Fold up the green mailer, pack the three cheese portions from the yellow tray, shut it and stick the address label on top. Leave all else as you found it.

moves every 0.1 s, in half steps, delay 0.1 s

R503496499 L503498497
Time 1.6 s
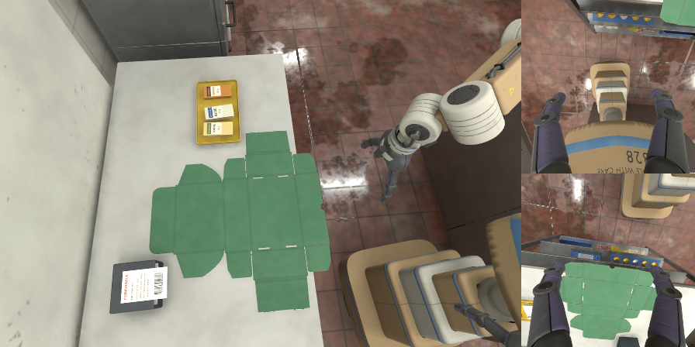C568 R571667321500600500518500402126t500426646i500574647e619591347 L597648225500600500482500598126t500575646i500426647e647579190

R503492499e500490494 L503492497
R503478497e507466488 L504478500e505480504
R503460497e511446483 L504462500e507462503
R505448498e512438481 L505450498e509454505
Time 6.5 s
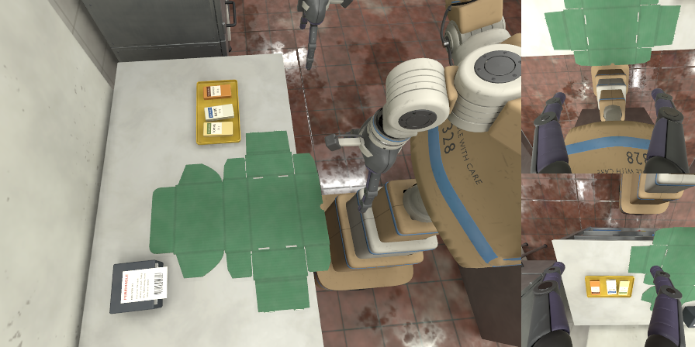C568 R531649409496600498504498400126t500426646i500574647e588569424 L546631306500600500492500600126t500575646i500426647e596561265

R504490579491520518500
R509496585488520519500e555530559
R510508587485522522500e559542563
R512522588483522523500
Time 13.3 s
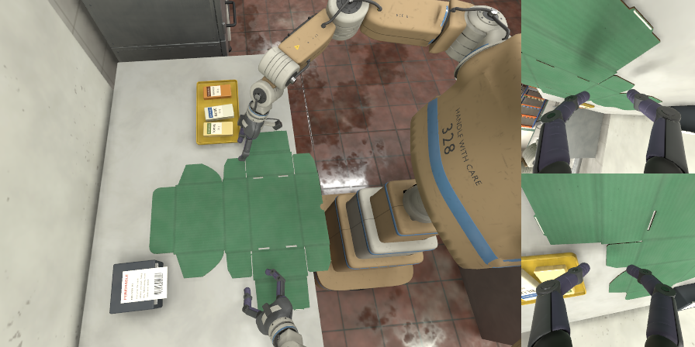C568 R484703355467592478507479402055t500464646i500536647e550620401 L498704256468571563424521438056t500537646i500464647e574631202

R504510495500502511500 L504508500
R504522489499504519500 L504520500
R506526485497504525500 L504524500
R506528483497504525500 L504524500
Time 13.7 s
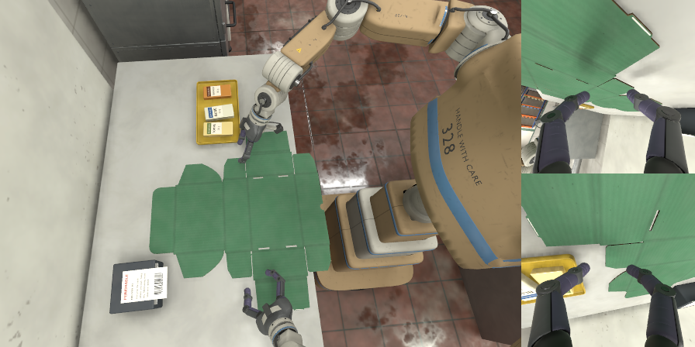C568 R484706354460589479507480402055t500464646i500536647e551622403 L498706255468571563424521438056t500537646i500464647e574632202

R506528485497506525500 L504526500
R508524484497504525500 L506524500
R516514491498502516500 L515514499
R525504501e503502510 L523502500
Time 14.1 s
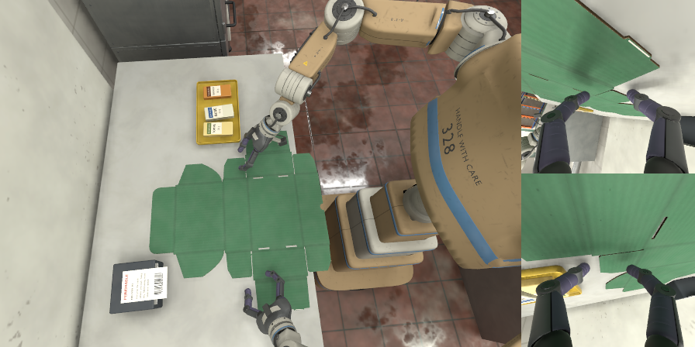C568 R485712350444580479507480402055t500464646i500536647e552629406 L499712255468570563424521438056t500536646i500464647e574636204

R533504504500496500500t500499500 L529502502e509496486
R536504505501490498500 L529502502
R531502508499478497500t500498500 L526502504
R527502508499466497500t500497500 L525502503501502498500
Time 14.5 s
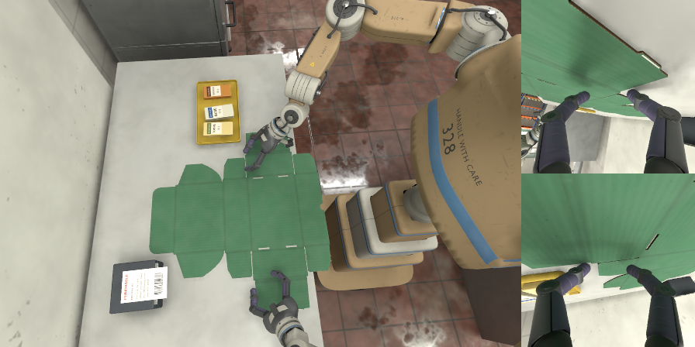C568 R490712350442579478511480403054t500465646i500536647e553629410 L503712255467570563424520438056t500537646i500464647e577635200

R528502511499460497500 L525502503501504498500
R532502512498460499500 L525502501t500499500
R534502513498460499500t500497501 L527502502500504496500
R534502513499460497500 L527502502
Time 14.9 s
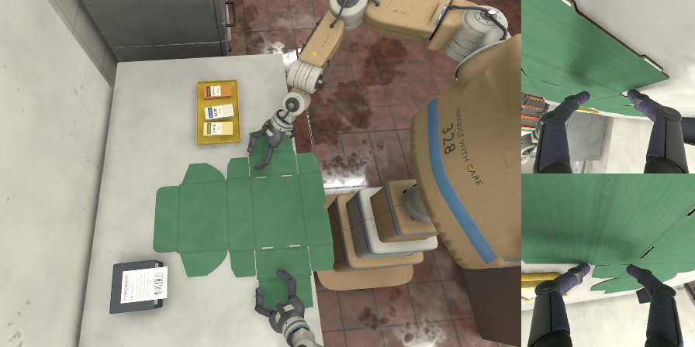C568 R495712352450579464535480409055t500464645i500536647e556628418 L507712256468570564423519440057t500537646i500464647e579635197

R534502513499460497500 L527502502501504498500
R533504515501460498500 L527502502501504498500
R535504515501458498500 L527502502t500499500
R533504515500460496500 L527502502501502498500
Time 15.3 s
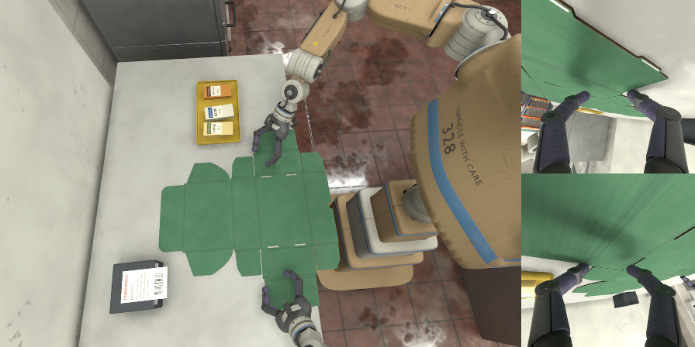C568 R502712353462579451560481422057t500463646i500536647e560627424 L511712256470570565421520442056t500537646i500464647e581634195

R533502515500460496500e498490499 L527502502501504498500
R532504517500460496500 L528502500
R530504516499460497500t500501500 L527502502500504496500
R530504516500462496500 L525500501
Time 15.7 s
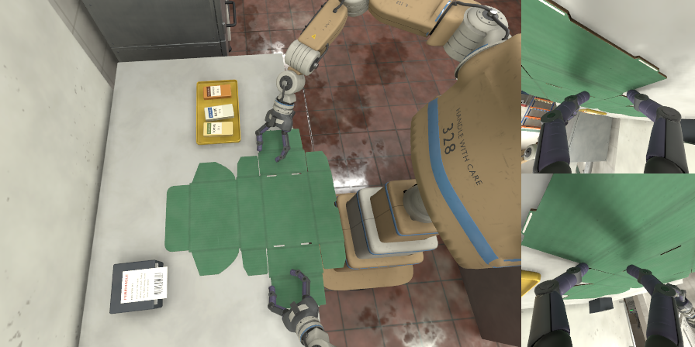C568 R507712356477579443579481442058t500462646i500536647e561624426 L516712256471570565420519443056t500536646i500464647e583634193

R522504510500476496500 L519502501
L510502502501502498500
Rt500502500 L506502500
hold
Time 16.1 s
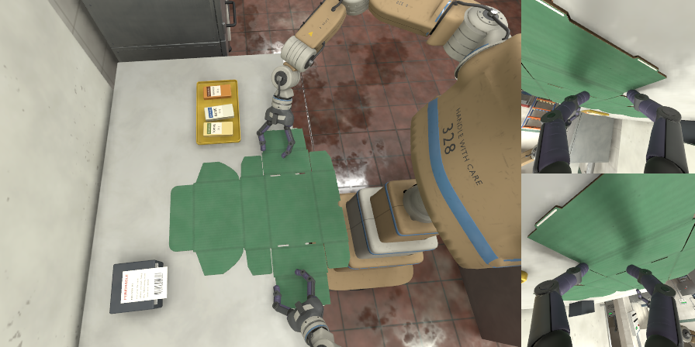C568 R511712358488578439588481457057t500462646i500536647e560624425 L519712257472570566419520445056t500536646i500464647e584634192

hold
R506498502 L500488500t500500501
R503492503501500496500t500503500 L493476502i500501500
R499486502 L491464512498504499500t500493499i500510498
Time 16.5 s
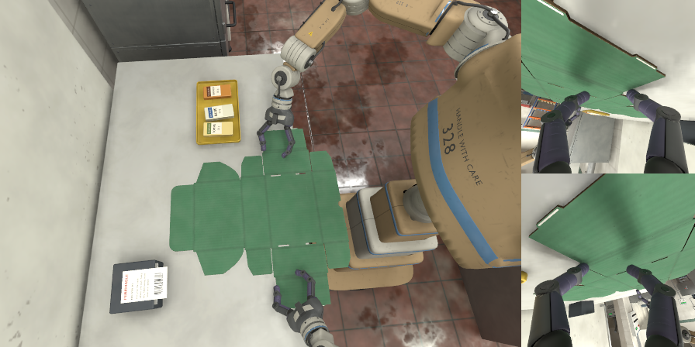C568 R511712358488579440588480457056t500463646i500536647e560623425 L518711256473570566419520445056t500536646i500464647e584633192

R496482500 L499462525495510502500t500484497i500523495
R496482500t500499500 L517468551490520505500t500499500i500501500
R497484501 L532478574485528505500
R497484501 L541484590483532506500
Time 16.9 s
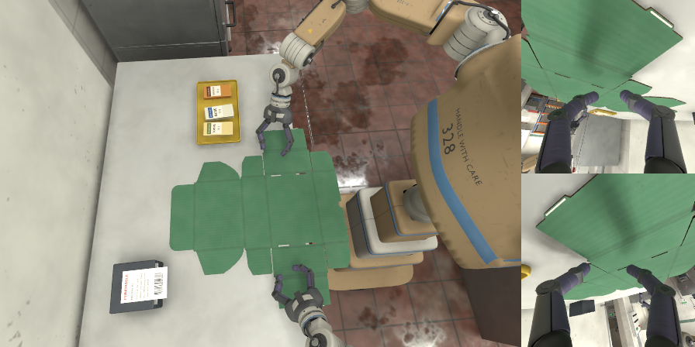C568 R510709358489579440588480457055t500464646i500536647e560622425 L519705264478573564413516453037t500529646i500475645e581629193

R496486500t500494500i500506500 L542490593484532509500e456478549
R491488501496502500500t500492500i500508500 L540494592484530509500e455480558
R487490501491504501500t500493500 L538498591486528508500e451482567
R488492504489506500500 L533504587487526506500e455490573
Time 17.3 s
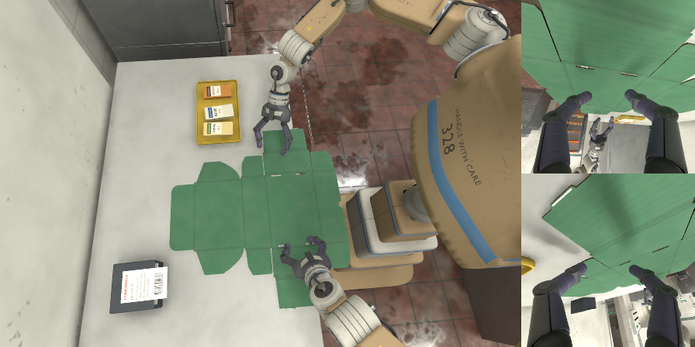C568 R508707358488578438588479457067t500458646i500541647e560621425 L528704283488580559404506472050t500534646i500468646e573625203

R490494503487506499500 L531510587490524505500
R493498502487504501500 L528518583492522505500
R495498502487504501500 L525528574492518505500
R496496500485504501500 L519532546495512502500
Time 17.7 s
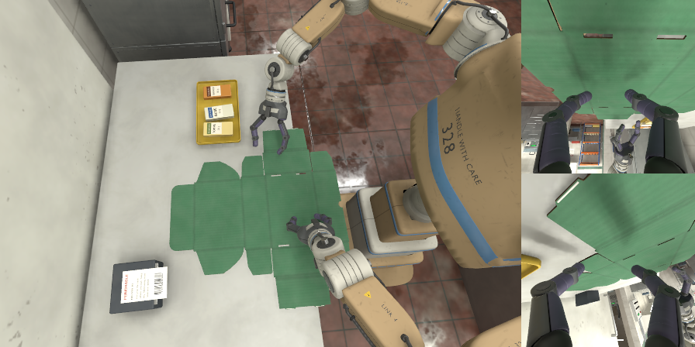C568 R505706358486572432586475456071t500456646i500544647e561624426 L533707301495584554401501489050t500534646i500468646e564624218

R496496500485504501500 L510532519
R496498500487504501500 L504528501
R496498499487504501500 L503524497500500504500
L506520496498500516500
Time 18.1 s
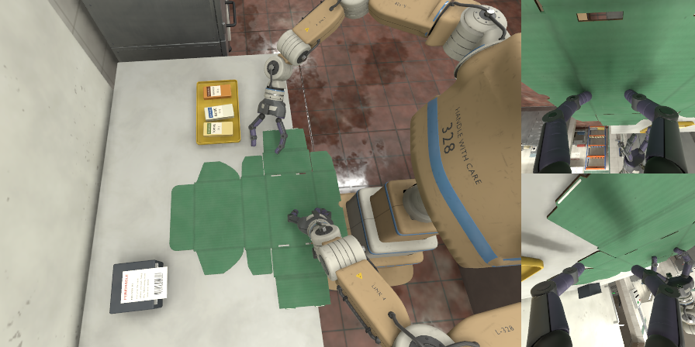C568 R504706359484564425585471456071t500456646i500544647e563628428 L535713306496585553400500492049t500533646i500467646e562628225

R502498501497502501500 L508520497496500528500t500501500
L508518497495500535500
L508518497495500535500i500500502
L504516495496500522500
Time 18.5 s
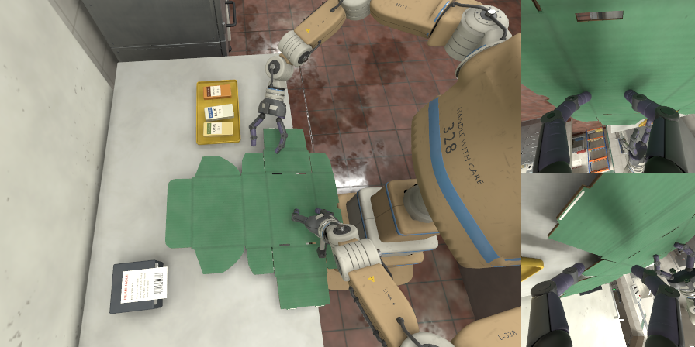C568 R504706359483562424585470456071t500456646i500544647e563630429 L536713306478582552403479493050t500533645i500467645e563629222

hold
Lt500501501i500499502
hold
Li500499502
hold
Li500499502
hold
Lt500502501i500499502
hold
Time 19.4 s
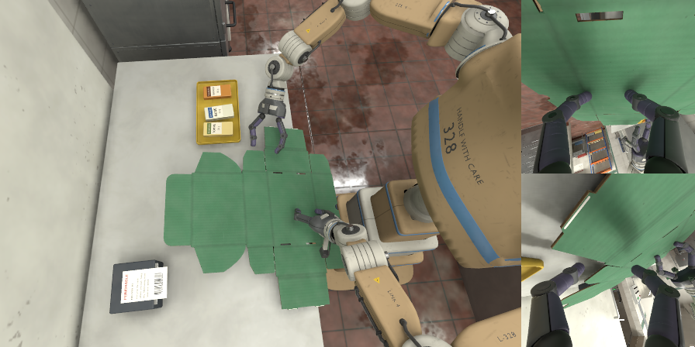C568 R504706359483562424585470456071t500456646i500544647e563630429 L536713306473581552404472493049t500533646i500468646e564630221

R499498497 Li500498503
Lt500502502
hold
hold
R501498498
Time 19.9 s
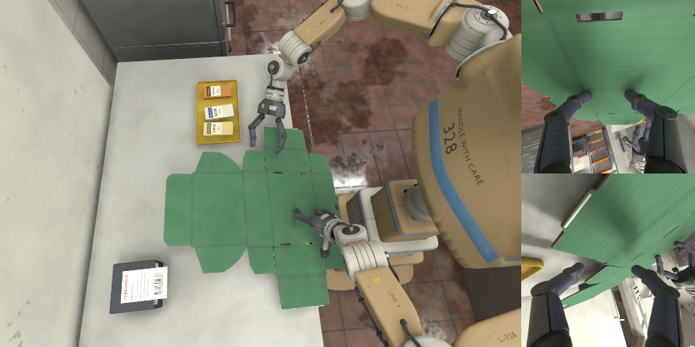C568 R503706359483562424585470456071t500456646i500544647e563630428 L536713306473581552404472493049t500533647i500468647e564630221

Lt500502500i500497501
R501504492499498497500
R501514481496496494500
R500518466498494495500 Lt500503500i500497501
R502512456502496501500
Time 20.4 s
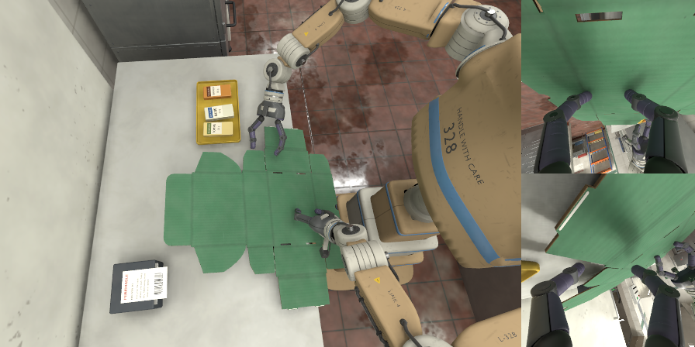C568 R503707357485562423585468458071t500456646i500544647e562632426 L536713306473581552404472493049t500533646i500467647e564630221

R506496457503496508500
R506478466505496515500 Lt500503501i500497501
R505472470507494515500
R505484464507490511500
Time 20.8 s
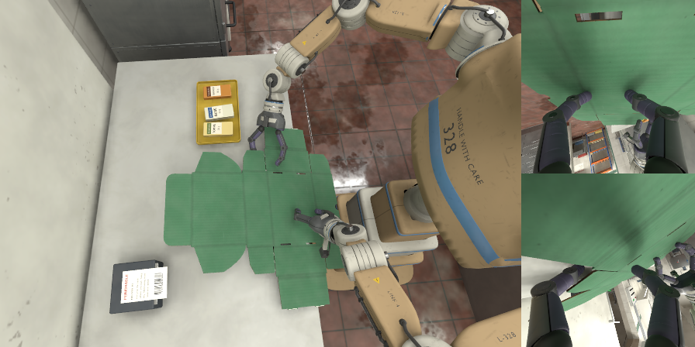C568 R504708348485563423588472460071t500456646i500544647e560632423 L536713306473581552404472493049t500533646i500467646e564630221

R505496453502486505500
R503506446499484502500
R503512446498482499500
R506516445499482497500 Lt500504502i500496502
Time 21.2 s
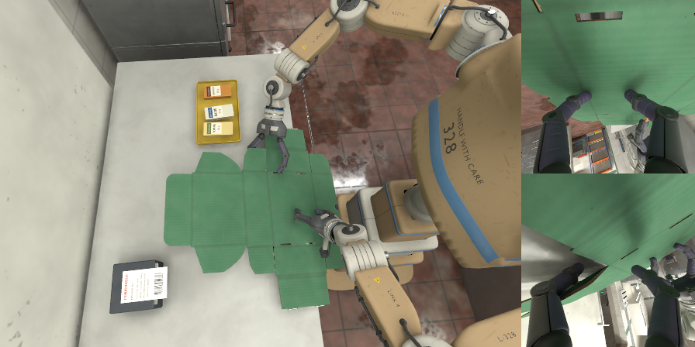C568 R505706341488564424591478466072t500455646i500544647e557631418 L536713306473581552404472493049t500533646i500467646e564630221

R503516458501484503500t500498500i500502500 L498516495499498491500
R497518480503484514500 L495516496500498477500
R494514498504486523500 L493516495500500466500
R496506500502488529500 L493518495500500461500t500504501
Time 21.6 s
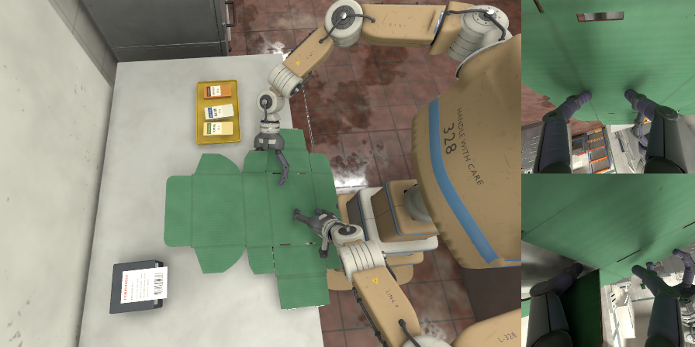C568 R505711332496564423596480479075t500453646i500545647e553635408 L536713306478582553403479492049t500533646i500468646e564630222

R502498501501492532500 L497518497499500468500
R513488501498494538500 L503520497498500478500i500500499
R523486502500498540500t500502500 Lt500506502i500503499
R530484501499498542500 Li500503499
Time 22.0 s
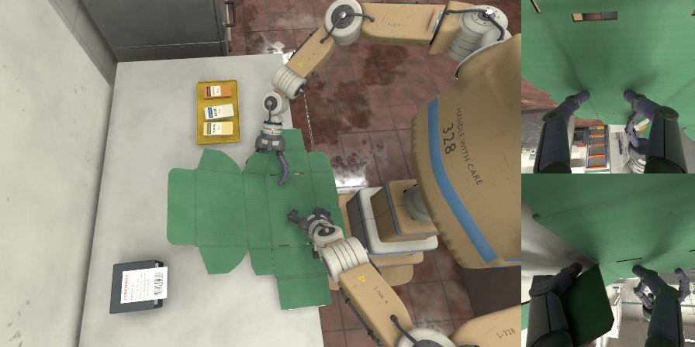C568 R505712332488562422599501485076t500452646i500545646e555635412 L534713306493584554400496492051t500532645i500464648e563629224

R536486501498498538500t500504500e516496536 L508520497498500493500t500507502
R539488500498498529500i500504500e515498529
R533490498497498520500t500505500 Lt500508502e497506514
R523494496 Lt500509503
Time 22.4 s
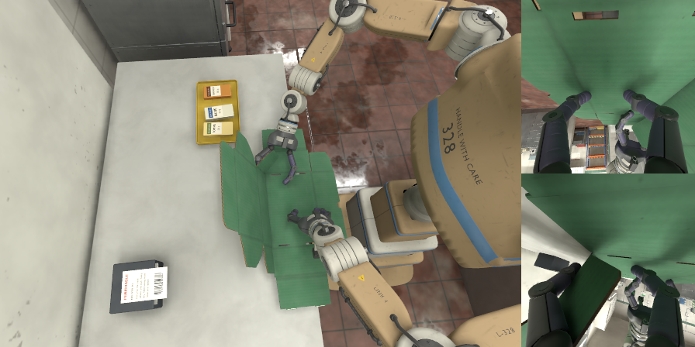C568 R510710333473555421596524484076t500451646i500544647e559634421 L534713306493584554400496492048t500531645i500467647e563629224

R517502496500498506500t500504500i500502500 L506520496
R510508495502498507500 Lt500510503
R510514495503498510500 Lt500511502
R508516495503498510500
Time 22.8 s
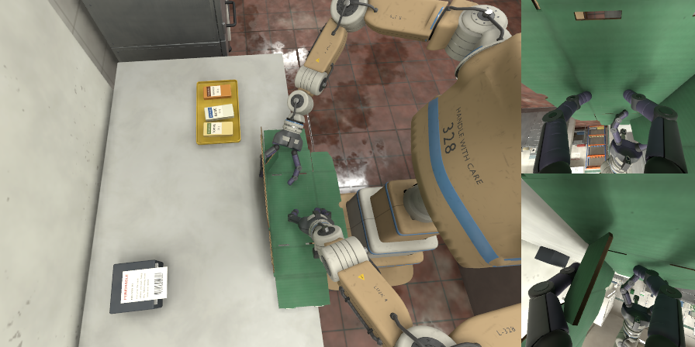C568 R512710333470553420594530484078t500452646i500547646e560636423 L535713306494584554400498492048t500531646i500467646e562628225

R508518497503500508500e503522497 Lt500510501
R505518498504500506500t500504501
Li500498501
Ri500504502 Li500497501
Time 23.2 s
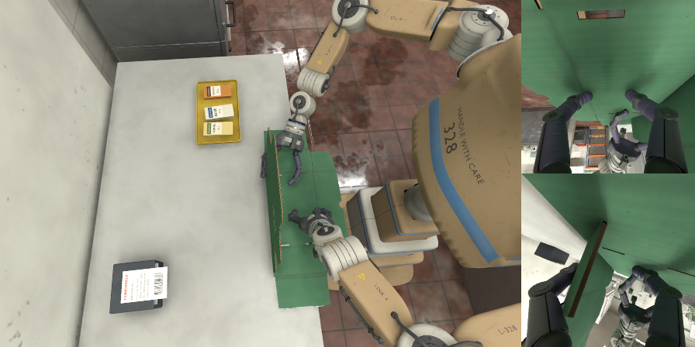C568 R513710333469551420593533485076t500452646i500544645e561638423 L535713306495584554400499492049t500534646i500469646e562628225

Ri500505502
L504506495497500501500i500497502
Rt500505500i500506502 L508484497498502506500i500496502
L525468501503504516500t500504500
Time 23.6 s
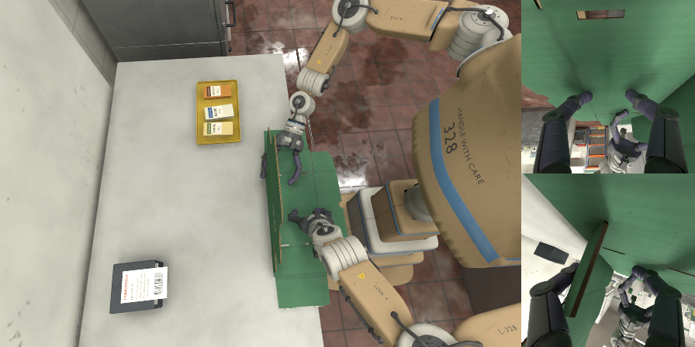C568 R513710333470551419593533486076t500452646i500544646e561638423 L535713306495584553400498492052t500537647i500469646e562628225

R505518498506502502500i500506502 L551462507508504531500t500495499i500498500
R505520498i500506502 L574470509510504542500t500492499i500501499
R505520498504502501500t500503500i500507502 L590480511513504545500
R505520498504502500500 L589490514515504546500e524560466
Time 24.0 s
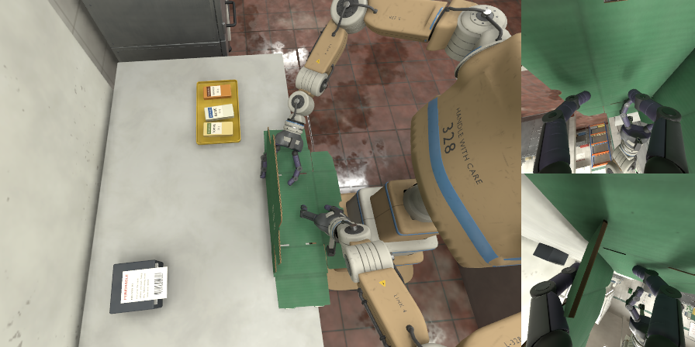C568 R513710333470552420594532486075t500454646i500545646e561637423 L544707308480580556402479495055t500537646i500466647e565628218

R503520497504502500500t500502500i500508502 L580498515515506546500
R503520497504502500500 L563508513511506545500
Ri500509501 L545522511508504541500
R505522498504504500500 L531534509505504538500
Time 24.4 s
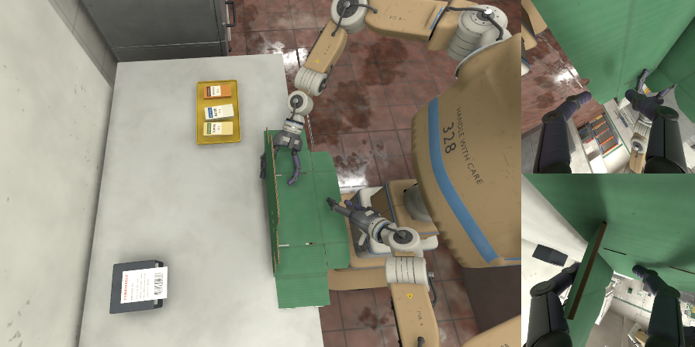C568 R513710333472552420594530486075t500454646i500545647e561637423 L560706312459564564414449496051t500534646i500467646e573646211

R505522498503504499500 L512544509504502536500
R505522498503502499500t500501500i500509501 L495548509502500535500
R506522496503502499500i500510500 L475536510501498526500
R506522496504502500500 L460518510501498515500
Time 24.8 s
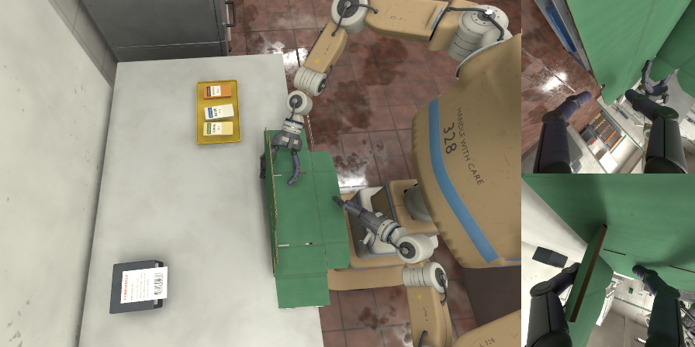C568 R513710333473553420595528486075t500454646i500545647e560637422 L563714314446552566428430496051t500534646i500467646e588669212

R506522496504502500500 L460492510500500504500
Rt500501499i500511500 L473472509501500498500
L486456510501500492500
L493446508501500487500e458452499
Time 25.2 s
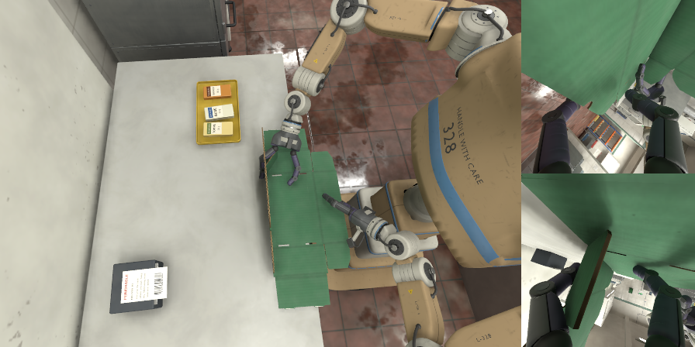C568 R512711333474554420596526486076t500453646i500546646e560636422 L556715316443549566433426496051t500534646i500467646e586668215

Rt500501500i500511501 L487444506499500480500i500501500e441424499
L475446503498498471500e428396505
Rt500501501i500512501 L462450498498496467500i500507500e428382515
L453460495496494464500i500510499
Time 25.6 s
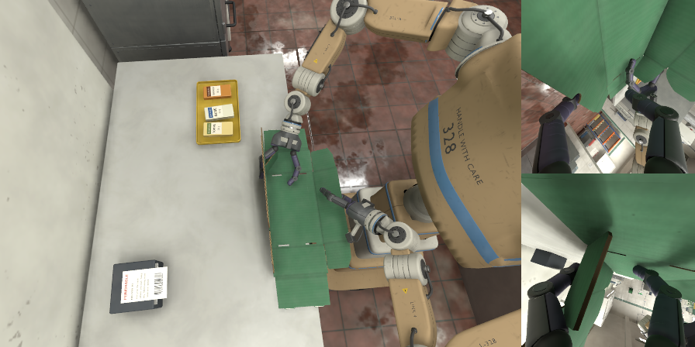C568 R512711333474554420596525486077t500452645i500546646e560636422 L552704318450557565423436496058t500534646i500460647e575654214

L445474492495494462500i500512499
L437484491493494461500i500514499
Ri500513501 L434494492493496463500i500514499
L436502493495496464500i500515498
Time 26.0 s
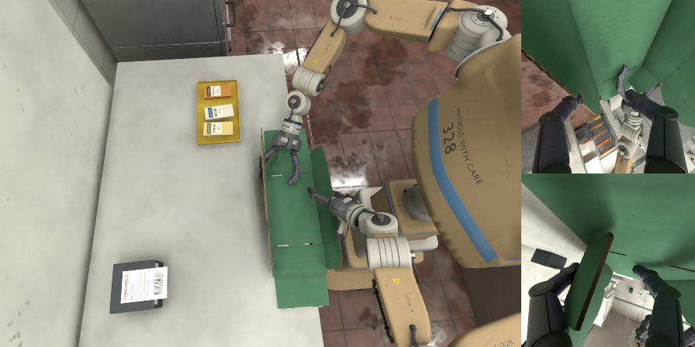C568 R512711333474554420596526486077t500452646i500545646e560637422 L542698317464570562409458495057t500534646i500461647e566636219

Rt500503500 L438512494496498464500i500513498
Ri500514500 L445518492498498467500t500498500i500507499
L467498479503500469500t500495499i500508499
Ri500515500 L491466462511500472500t500494499i500509499
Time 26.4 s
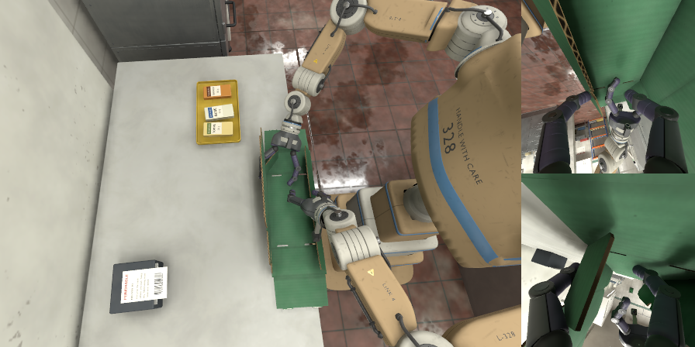C568 R512711333474554420596525486077t500452646i500546647e560637422 L531701317483578560402482494051t500534646i500467647e563632225

L506458438515500478500t500494499i500510498
L510468423517500483500t500502500i500501500
L506484410516500487500
L500492404514500492500t500504501e534496434
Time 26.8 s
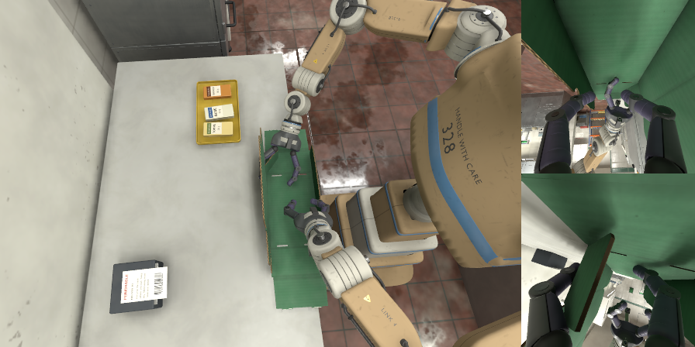C568 R512711333474554420596525486077t500452646i500546647e560637422 L530695306495574567400500494038t500528645i500473646e566630215

Ri500515500 L492496403511500498500
L486496401511500500500
Rt500502501 L482498401509502504500i500499500
Ri500516499 L479498404510500508500
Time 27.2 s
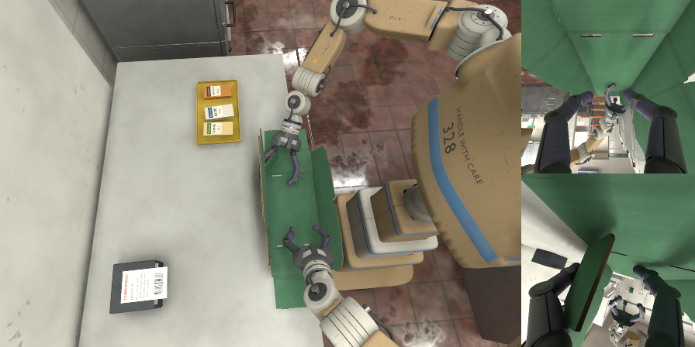C568 R512711333474554420596525486077t500452646i500546647e560636422 L529694286497568573400503493045t500532646i500470647e574629201

L486500437
L495500473
L500498496500502500500
hold
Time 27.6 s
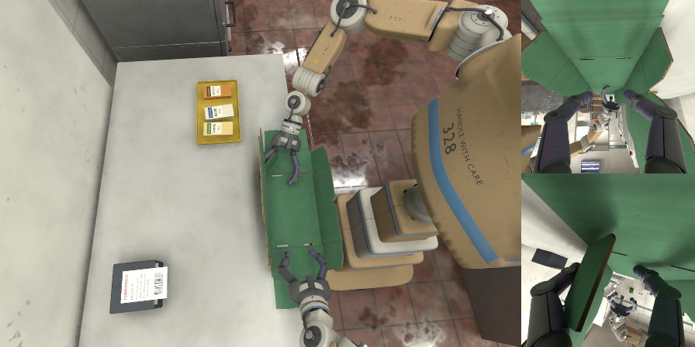C568 R512711333474554420596526486078t500452647i500547647e560636422 L526694272495565576400500494046t500532646i500469647e579629196

Rt500502499
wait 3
Ri500516499
L503498499
L503500497
L501500496
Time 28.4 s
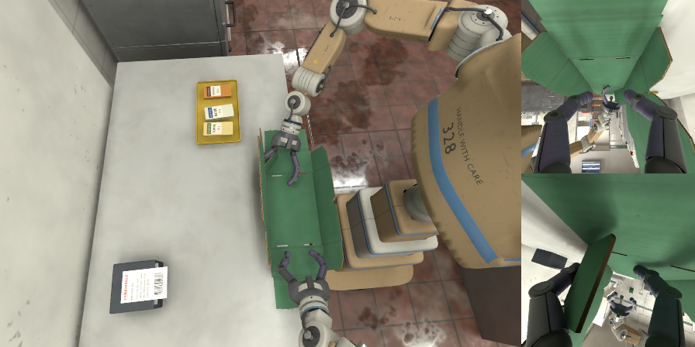C568 R512711333474554420596525486077t500453646i500547646e560637422 L525693272496565576400500494046t500532646i500469647e579629196

Ri500517500
hold
hold
Rt500501501 L491508460504500501500
R511520500504502506500 L475520424506502500500
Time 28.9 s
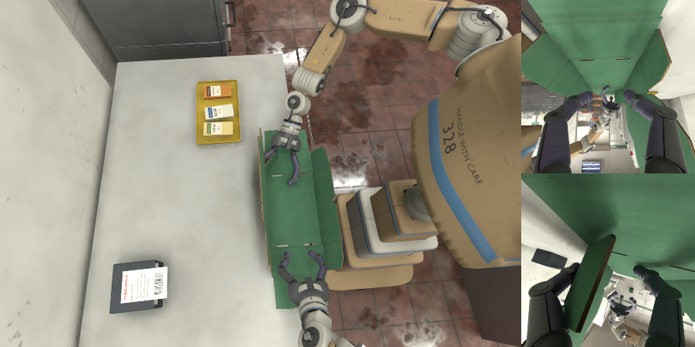C568 R512711333474554420596525486077t500453646i500547646e560636422 L525694272496565576400500494046t500532646i500469647e579629196

L459532422
R511520500504502506500i500517499 L446540445504502501500
R511520500504500506500t500502500 L446542479
R511520500504500506500 L457534512
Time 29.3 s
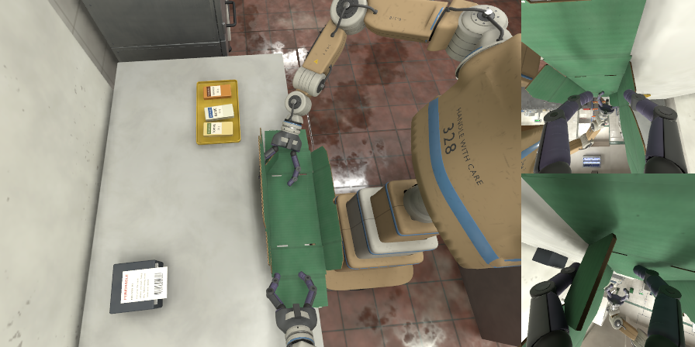C568 R512710333473553420595527485078t500452647i500547647e560637422 L517700258497561579400500496046t500532646i500469647e574631202

L487522536
R511520500506502507500 L518510548
Rt500502499 L542500542
Ri500517499 L555498529
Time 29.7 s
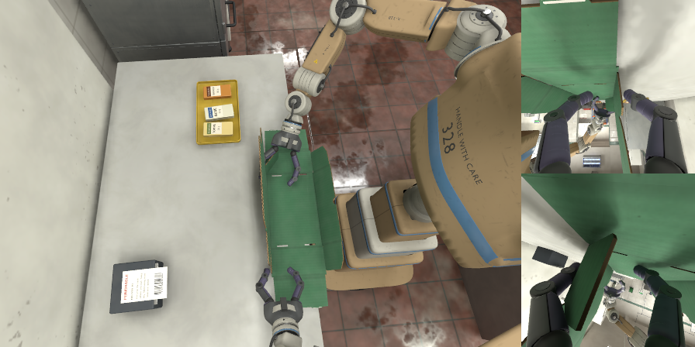C568 R512710333472552419595528485078t500452647i500547647e560637422 L513706263497561579400500496046t500532646i500469647e570635209

L561496525
L558494528
L548496542t500498499
L533496553501498498500t500497499
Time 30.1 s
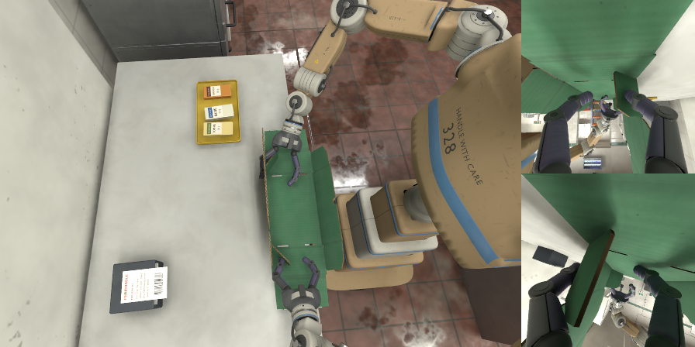C568 R512710333472553420595528486077t500453646i500547647e561637422 L524706270496562579400499495048t500533647i500469647e578637199

L517498562501490498500
L502498563500478500500
L495498564500468500500
L489498562500462500500e501524509
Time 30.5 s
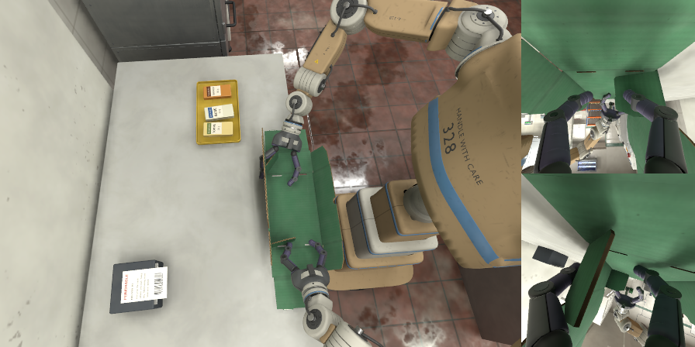C568 R512710333472553420595528486077t500453646i500547647e560637422 L528706282490562578401500487045t500531646i500469647e580641199

Rt500501501 L475498555502462501500e493522519
L465498542501464503500e489520524
Ri500518499 L472498528499474502500t500501501
L489498513500488500500
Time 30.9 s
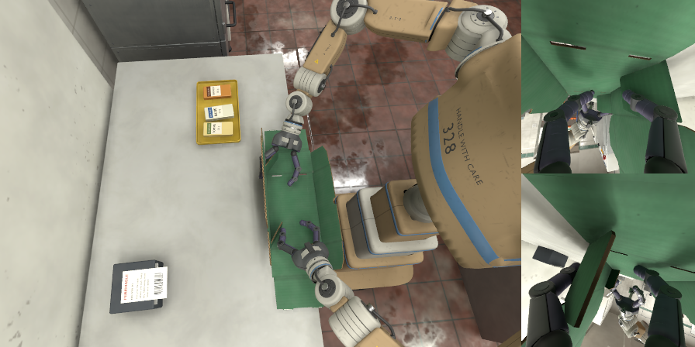C568 R512710333472553420595528486078t500452646i500547646e560637422 L522706293470562573408500461044t500530645i500469647e579645202

Rt500502500i500517499 L513496494500506500500
L533498476500522500500
L538498463500530500500t500501500
L531498458500530500500
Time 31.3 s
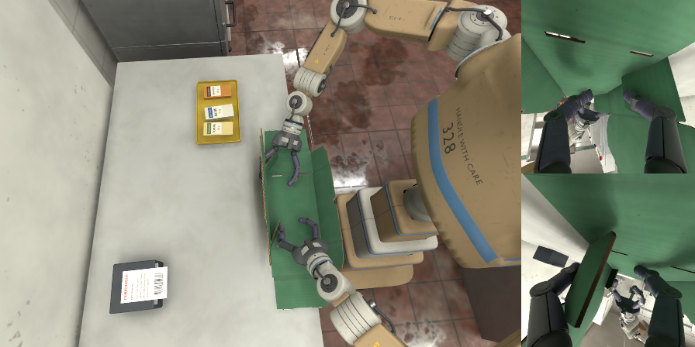C568 R512710333472552420595528485079t500452646i500547646e560637422 L524706293471562573407500463045t500531646i500469647e579645201

L524496454500530500500t500502500
L519498450500530500500
Rt500502499 L515498448500528500500t500501500
L512498451500524500500
